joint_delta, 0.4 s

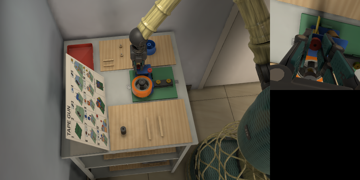R joints 152 38 -1 116 -53 -42 -65, 623 -440 114, 1 0 -100, -100 4 -1, 21. Torso joints 662. Base. Camera 682 320 1286, -2 -46 -89, -100 7 -1

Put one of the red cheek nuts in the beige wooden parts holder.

R504532522500464469383490 B500500500
